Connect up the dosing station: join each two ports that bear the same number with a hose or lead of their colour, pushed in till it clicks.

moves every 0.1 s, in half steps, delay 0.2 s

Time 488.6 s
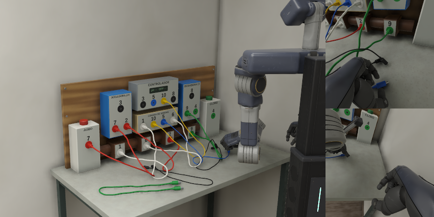C515 R659665710467594507476484596013t514527625i515567626m506544575r490540566l479539560e699642609 L590690744508586551599500485013t517473607i517433608m506456574r490459566l478461560e592654639

L498516499i501505500
Li500505500
Li500505500
Lt499499500i500505500
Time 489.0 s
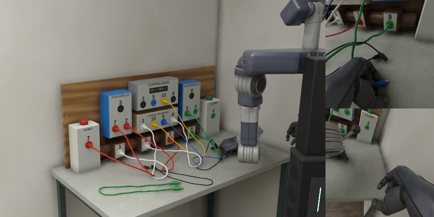C515 R659665710467594507476484596013t514527625i515567626m506544575r490540566l479539560e699642609 L589695745508586551599500485006t518468607i518438608m506456574r490459566l478461560e592654639

Lt500497500i501505500
L501500498t499500500i500501500
Lt501488494i502511493m500500499r500500498l501499498
Lt503477485i505521484m500500497r500500497
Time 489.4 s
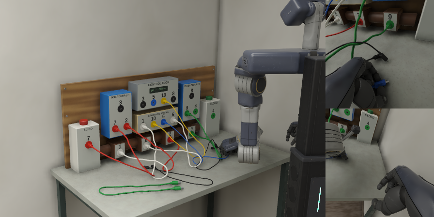C515 R659665710467594507476484596013t514527625i515567626m506544575r490540566l479539560e699642609 L589695744508586551599500485003t518467607i518442608m506456574r490459566l478461560e592654639

Lt504474482i506524481l501500497
Lt503479487i505520487m500500497r500500497l501500497
L500492497t502483490i504516490m500500497r500500497
L500484497t501487493i503513493m500500497r500500497l500500498
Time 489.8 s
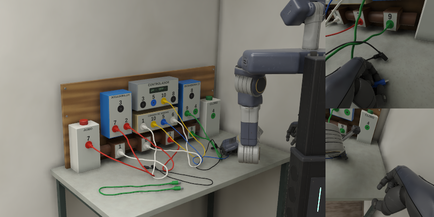C515 R659665710467594507476484596013t514527625i515567626m506544575r490540566l479539560e699642609 L590695744508586551599500485000t518465606i519444607m506456571r490459564l479461557e592654639

L501466498m500500497r500500497l500500498
L501446498m500500497l500500498
L494430495m500500497r500499497l500499498
L485422487500496500500
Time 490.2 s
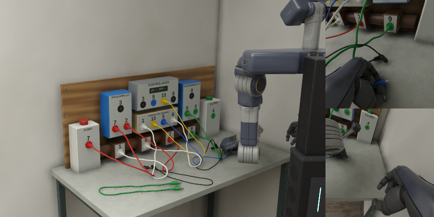C515 R659665710467594507476484596013t514527625i515567626m506544575r490540566l479539560e699642609 L590690744508586551599500485000t518465606i519444607m506456568r490460560l479461554e592654639

L468426473498490499500m500500497r500499498l500499498
L449434459494484498500t501484491i503515491m500499498r500499498
L429444447493478496500t502481488i504518488m500499498l500499499
L420450440493474496500t503478486i505520486l500499499
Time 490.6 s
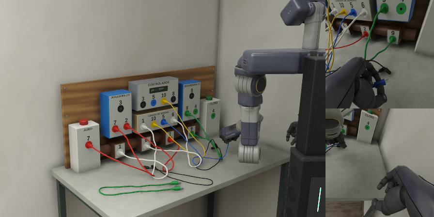C515 R659665710467594507476484596013t514527625i515567626m506544575r490540566l479539560e699642609 L585674740506586550600499490000t518465606i519444607m506456564r490459558l478459552e592654639

L413452436493472496500t503476483i505522483r499499499
L410450439493472496500t504474481i506524481
L410448452494472498500t504472479i506525479
L408444466496472499500
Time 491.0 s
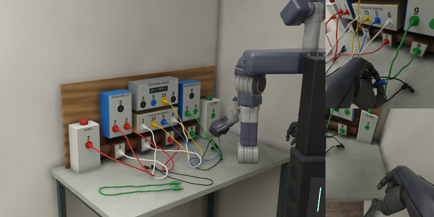C515 R659665710467594507476484596013t514527625i515567626m506544575r490540566l479539560e699642609 L566663727499589546599496510000t518465606i519444607m506455563r490458556l478458551e591654638

L405440479494474500500t504473480e556488579
L401438489496474502500t504475482i506524481e557478606
L402438495497474503500t504474480i506526479
L399436495496474505500t504473480
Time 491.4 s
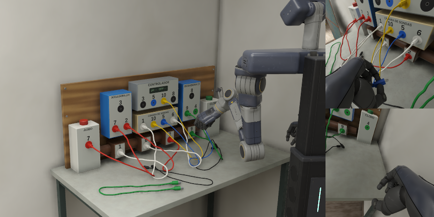C515 R659665710467594507476484596013t514527625i515567626m506544575r490540566l479539560e699642609 L546651721492591541595495530000t518464606i519443607m506455563r489457556l478458551e601651654

L399434495496474505500
L399434495497474503500
L402438498497476503500
L407444502497476503500
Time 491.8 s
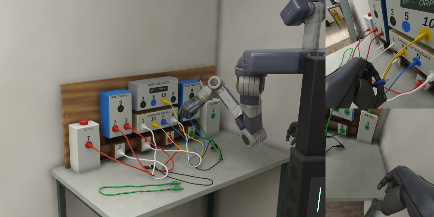C515 R659665710467594507476484596013t514527625i515567626m506544575r490540566l479539560e699642609 L523637720483592536588497548000t518464606i519443607m506455563r489457556l478458551e601640680

L419458512497480503500
L431476525500488503500t504474480
L447494534500494503500t503476483i505524482
L462506536t503477484i505523483
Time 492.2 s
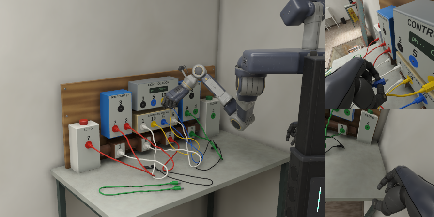C515 R659665710467594507476484596013t514527625i515567626m506544575r490540566l479539560e699642609 L504627722477592531579499561000t518464606i519443607m506455563r489457556l478458551e590629695

L474510530t503479486i505521485m500499499r500499499
L485506521t502483489i504518488m500499498l500499499
L494502510t501487492i503514491
Lt501488493i503513492
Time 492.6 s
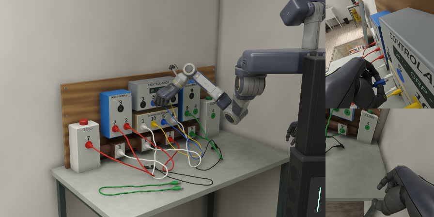C515 R659665710467594507476484596013t514527625i515567626m506544575r490540566l479539560e699642609 L496628729476592530578500562000t518464606i519444607m506455562r490457556l478458551e586625698

Lm500500501
hold
hold
hold
hold
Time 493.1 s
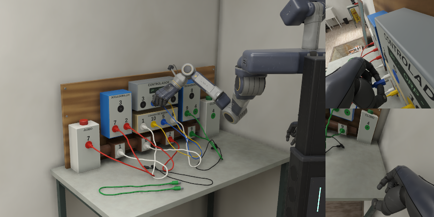C515 R659665710467594507476484596013t514527625i515567626m506544575r490540566l479539560e699642609 L495629730476592531578500562001t518465606i519444607m506454562r490457555l478457550e586625698

hold
L503498497
Lr500500501l501501501
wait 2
L494500508497490497500
L488500514495480496500
L490498512497486497500
L494496508
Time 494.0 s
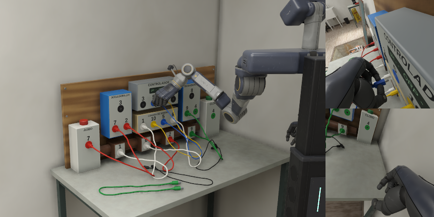C515 R659665710467594507476484596013t514527625i515567626m506544575r490540566l479539560e699642609 L494629731475593528575500566001t518465606i519444607m506454562r490457556l478458551e584622700

L496496502
L497498503
L497498503
L496498505
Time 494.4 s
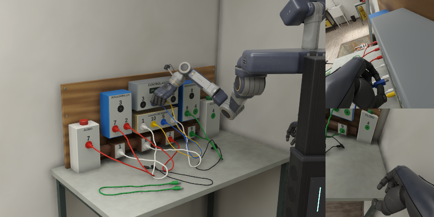C515 R659665710467594507476484596013t514527625i515567626m506544575r490540566l479539560e699642609 L492629733475593526572500569001t518465606i519444607m506454562r490457556l478458551e582621701

L496498505
L496498505
L496498505
Lt502484491i503516489
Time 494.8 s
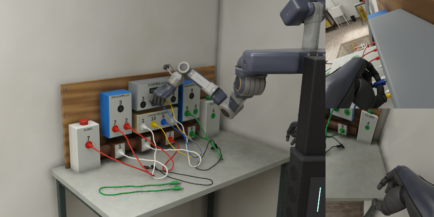C515 R659665710467594507476484596013t514527625i515567626m506544575r490540566l479539560e699642609 L491629734475593526572500569001t518465606i519444607m506454562r490457556l478458551e581620702

L497500503t503481489i504518487
Lt504478487i505521485
Lt504476484i505523482
L500498503t505474482i506524480
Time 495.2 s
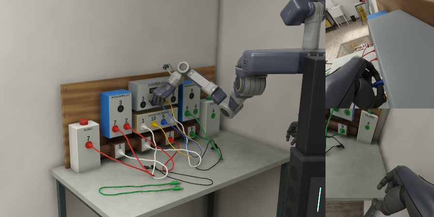C515 R659665710467594507476484596013t514527625i515567626m506544575r490540566l479539560e699642609 L491629734475593526572500569001t517465605i519444607m506454562r490457556l478458551e581620702

Lt505472480i506525479
L498498506500498500500
L497498510500496500500
L494498513500496500500
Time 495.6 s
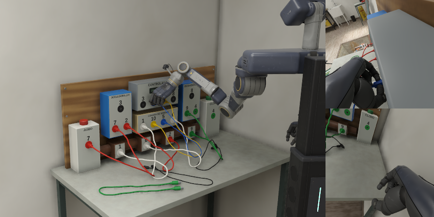C515 R659665710467594507476484596013t514527625i515567626m506544575r490540566l479539560e699642609 L491629735475593526572500569000t517464605i519444607m506454562r490457556l478458551e581619702

L493498515502496501500
L491498516502496501500
L493498518500496500500
hold
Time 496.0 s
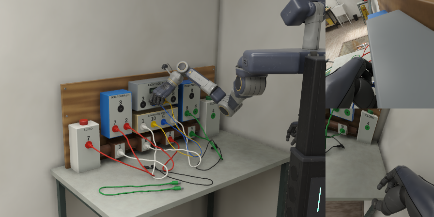C515 R659665710467594507476484596013t514527625i515567626m506544575r490540566l479539560e699642609 L490629736474593525569500572000t516464605i519443607m506454562r490457556l478458551e579618703

hold
hold
L498498511t504486491i503516491
L499498507t501500500i500501500
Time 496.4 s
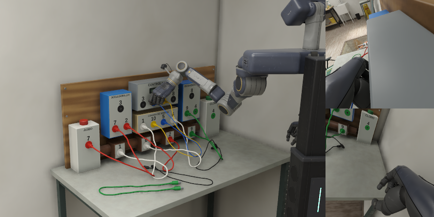C515 R659665710467594508476484596013t514527625i515567626m506544575r490540566l479539560e699642609 L490629736473593525567500574000t515463605i519443607m506454562r490457556l478458551e579617703

L502500504t500501500i500499500
L503500503t500503500i499498500
Lt500504500i500498499
L504500498t501508502i500494499m500501503r500501502l500501501
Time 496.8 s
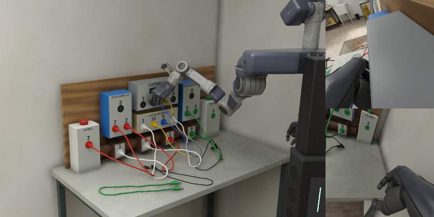C515 R659665710467594507476484596013t514527625i515567626m506544575r490540566l479539560e699642609 L490629737473593525568500573003t514465605i518439608m506454562r490457556l478458551e579617703

Lt502506501i500494499m500502507r500500504l501503503
L504496495i499495500m500502507r500501504l501502505
L509488489i499498501m500501507l500501503
L515478479t501501500i499500500m500500505r500503504l500500502
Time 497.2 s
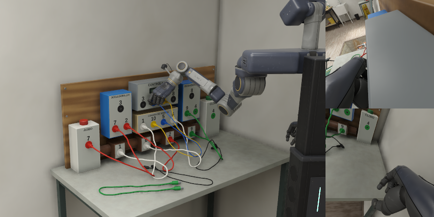C515 R659665710467594507476484596013t514527625i515567626m506544575r490540566l479539560e699642609 L490629737474593525568500573012t516472606i518433607m506456568r490457560l479461554e580618703

L532466459i500501500m500500504r500502505l500500502
L549454437e536514494
L565450418l501500502e545518491
L572454409m500500501r500500501l501500502
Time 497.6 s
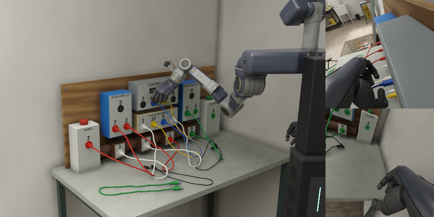C515 R659665710467594507476484596013t514527625i515567626m506544575r490540566l479539560e699642609 L497622728473593525568500573013t517473606i517433607m506457573r490460565l478461557e584620702

L561464426r500500501
L541476449l500500502e527504496
L519488474e520496501
L505498491
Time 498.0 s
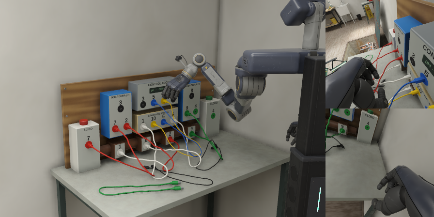C515 R659665710467594507476484596013t514527625i515567626m506544575r490540566l479539560e699642609 L509614713473593525568500573013t517473606i517433607m506457574r490460566l479461559e592623700

L500500497
hold
hold
B500503505
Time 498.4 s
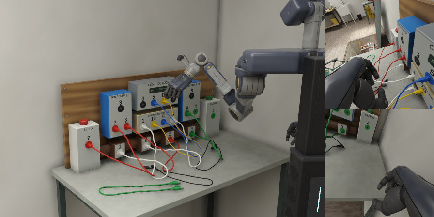C515 R659665710467594507476484596013t514527625i515567626m506544575r490540566l479539560e699642609 L510614712474593525568500573013t517473606i517433607m506457574r490460566l478461560e593623700

B501508515
B501514527
B501520537
B501525546
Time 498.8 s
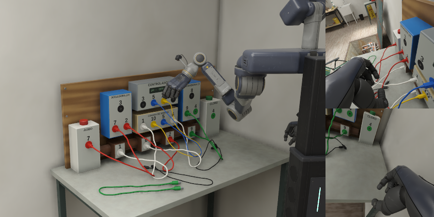C515 R653665711466594506472484594013t514527625i515567626m506544575r490540566l479539560e697642611 L504613706472593524565500576013t517473606i517433607m506457574r490460566l478461560e587622698

B501530554
B501533562
B501536568
B501539573
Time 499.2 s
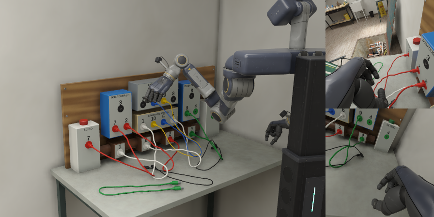C515 R625665711466594500457484589013t514527625i515567626m506544575r490540566l479539560e685642619 L479614682469593519552500585013t517473606i517433607m506457574r490460566l478461560e563622687

B501541576
B501542578
B500542578
B500542577
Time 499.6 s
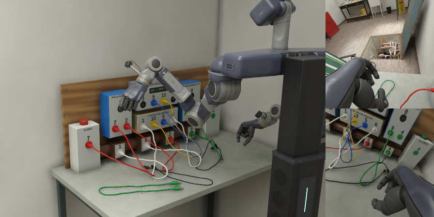C515 R588665703467594493438484576013t514527625i515567626m506544575r490540566l479539560e668642627 L452614641466593511531500595013t517473606i517433607m506457574r490460566l478461560e533622665

B501540575
B501538571
B501535565
B501531558
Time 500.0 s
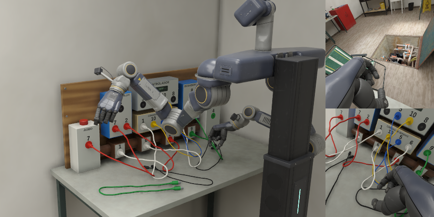C515 R554665686469594485422484560013t514527625i515567626m506544575r490540566l479539560e649642631 L436614595464593503509500600013t517473606i517433607m506457574r490460566l478461560e509622637

B501526550
B501522541
B501517531
B501511521
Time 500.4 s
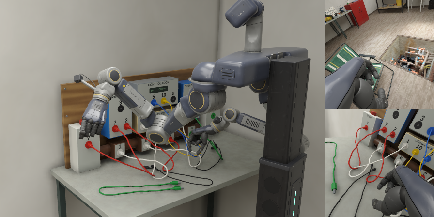C515 R534665670472594481413484547013t514527625i515567626m506544575r490540566l479539560e636642631 L431614562464593498493500600013t517473606i517433607m506457574r490460566l478461560e496622615

B500505510
hold
hold
hold
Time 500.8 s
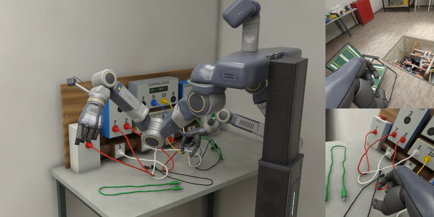C515 R529665666473594480412484544013t514527625i515567626m506544575r490540566l479539560e632642630 L430614554464593496489500599013t517473606i517433607m506457574r490460566l478461560e494622610

hold
hold
Ri499500500
Rt500494501i499508501
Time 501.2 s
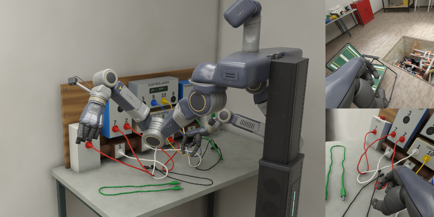C515 R529665666473594480412484544013t514527625i515567626m506544575r490540566l479539560e633642630 L431614555464593496489500599013t517473606i517433607m506457574r490460566l478461560e494622610

Rt500481502i499521502
Rt501469500i500532499
Rt501468497i501530496
Rt501478496
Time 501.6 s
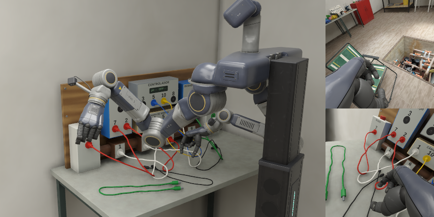C515 R529665666473594480412484544040t515510627i514587628m506544575r490540566l479539560e633642630 L431614554464593496489500599013t517473606i517433607m506457574r490460566l478461560e494622610

hold
hold
Ri500501500
Rt500505502i500495502
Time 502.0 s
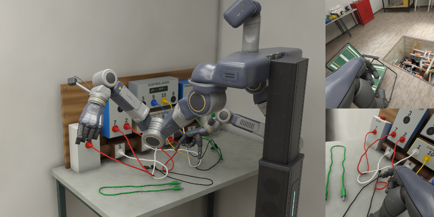C515 R529665666473594480412484544071t515489623i515605623m506544575r490540566l479539560e633642630 L431614554464593496489500599013t517473606i517433607m506457574r490460566l478461560e494622610

R500502497500494500500t500515501i500482499 L503498503499506502500
R497504492497486500500t500517497i500482497 L506500505496514502500
R493508486496474499500i500487493 L509502511495528503500
R487514478494460498500t500509491i501488484 L513502516493542505500
R481516473491450498500t500510486i501489487 L516502521492550506500
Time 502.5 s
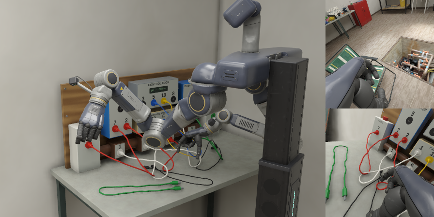C515 R528666665474594476409484537046t516504623i516587622m506544575r490540566l479539560e630644633 L431614555463593497497502600013t517473606i517433607m506457574r490460566l478461560e497625609

R479516469490446497500t501512487i501490491 L516504524491556508500
R479516469491444495500t501511491i501491498 L516504521491560511500
R479518469494442495500t501510497i501495500 L517504520491562511500
R481516470494442495500t500504499i500495500 L516504521494562510500
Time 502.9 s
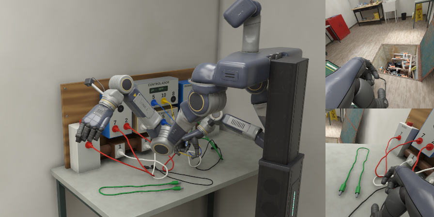C515 R525669658488592463401488502027t516517608i517574608m506544575r490540566l479539560e617651642 L434615561459591507535509593013t517473606i517433607m506457574r490460566l478461560e505634606

R482514472495442493500i500497500 L516504521495560512500
R482514474495442493500 L516504521497560513500
R484514476497442495500t500503500 L515504523497562513500
R485514474498444493500i500499500 L515504523500562513500
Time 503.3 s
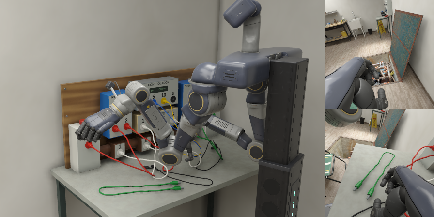C515 R521673652510591459409492459018t517523606i517568608m506544575r490540566l479539560e599654651 L437616566458588522572518567013t517473606i517433607m506457574r490460566l478461560e510640600

R485512474500444494500t500501499i500498499 L515504523502562513500
R485512474500444494500t501506498i502492497m500500498r500500498l500501498 L513504522504562514500
R487514473500444494500t501500500i500499500m500500499r500501500l500500499 L513504522504562514500e470494482
R487514473502444494500t501506499i501495498m500500498r500500499l500500499 L512504523505564512500e462488483
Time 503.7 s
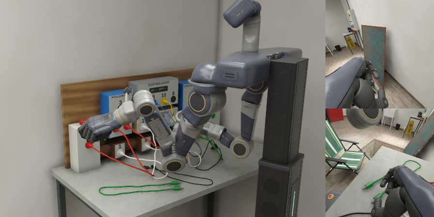C515 R518676647531589467435494424015t517525606i517566607m506544574r490540566l479539560e582652657 L440617572464585540592526528013t517473606i517433607m506457574r490460566l478461560e508643593

R487512473502442494500t500499501i499504501m500500501r500500501l501500501 L510502525505564512500e466496466
R487512473501442496500 L512502523508562512500e479506448
R488514471501444496500e433466514 L512504523509562511500e488512437
R491512474504448495500e439464516 L513504524511564509500e497516424
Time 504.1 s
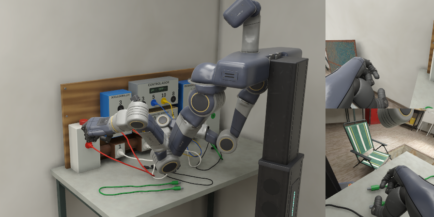C515 R515679642546587485473497404010t517529606i518564607m506543573r490540565l479539559e567646661 L442618577480580556593534485013t517473606i517433607m506457574r490460566l478461560e502642586

R494510479504456495500e446464511 L512504526510564506500e502514415
R495508485501468498500e461472503 L512504526512562505500e501508416
R498504490500480500500 L511502528513562506500e495500422
L512502529513562506500e489492427
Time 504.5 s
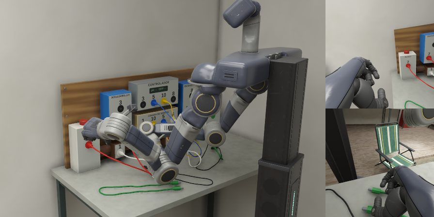C515 R513682637552586505510500400013t517527606i518566607m506543574r490540566l479539560e556639663 L445619583505575566574541447013t517473606i517433607m506457574r490460566l478461560e501644569

R503500500500498500500 L512504529513562503500e483482430
L511504528511558502500e478476434
L509504526510552501500e474470441
L507502519508540499500e477474456
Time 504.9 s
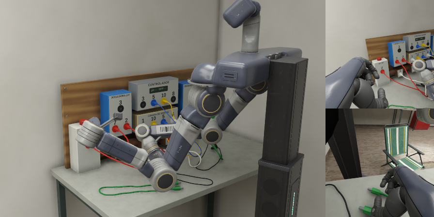C515 R513682637551585508516500401013t517527606i518566607m506543574r490540566l479539560e554638663 L448620589534569563541550424013t517473606i517433607m506457574r490460566l478461560e498641553

R503498500 L507500514506526500500e482480472
L506500508503512500500e492488485
Le497496495
L504498501500500500500
